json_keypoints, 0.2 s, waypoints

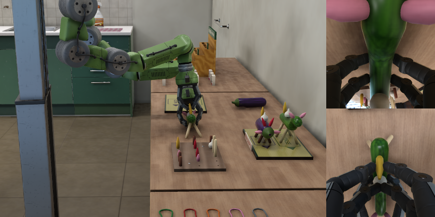R 516 -71 119, 9 -14 -99, -99 11 -11, 7, tips 18 -13 146, 18 11 146, -18 6 145, -18 -5 146. L 534 -23 34, 3 -56 -83, 99 -12 11, 28, tips 19 22 146, 18 -22 146, -18 -22 146, -18 22 146. Base. Camera 142 -1916 646, 14 95 -27, 99 -14 0
{"right": {"points": [505.0, -53.6, 237.0, 529.6, -72.3, 120.3, 502.7, -69.3, 117.3], "thumb": [18.1, -12.7, 146.2], "index": [18.4, 10.5, 146.5], "middle": [-18.4, 5.6, 145.3], "ring": [-18.4, -5.4, 145.5]}, "left": {"points": [530.0, 43.9, 133.4, 557.5, -25.8, 36.6, 509.7, -20.1, 31.1], "thumb": [18.7, 22.2, 145.9], "index": [18.4, -22.2, 145.9], "middle": [-18.4, -22.4, 145.7], "ring": [-18.4, 22.0, 146.0]}, "base": [0.0, 0.0, 0.000]}

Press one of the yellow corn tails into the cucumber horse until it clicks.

{"right": {"points": [505.2, -53.3, 235.5, 526.2, -71.7, 118.4, 506.5, -69.5, 116.2], "thumb": [18.2, -1.5, 141.4], "index": [18.4, -5.4, 138.5], "middle": [-18.4, -8.4, 138.1], "ring": [-18.4, 8.6, 138.4]}, "left": {"points": [530.1, 44.1, 133.7, 550.3, -24.7, 36.0, 517.0, -20.7, 32.2], "thumb": [18.7, -0.2, 136.4], "index": [18.4, 9.9, 130.5], "middle": [-18.4, 9.5, 131.2], "ring": [-18.4, -10.5, 130.5]}}
